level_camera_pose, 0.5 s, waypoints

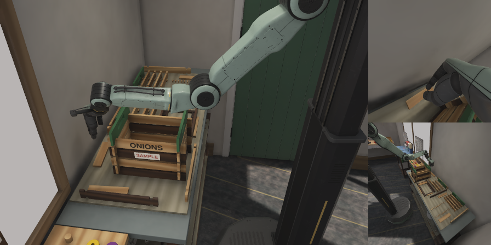R -370 770 1005, -8 100 -5, -46 1 89, 0, tips 19 43 149, 21 69 151, 8 53 90, -13 49 79. Base. Camera 948, 0 58 81, 100 1 0
R408693501492600495454501589000t500500500i500500500m500500500r500500500 B500500500

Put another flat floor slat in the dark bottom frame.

R401697466464593508469480593000r500499500
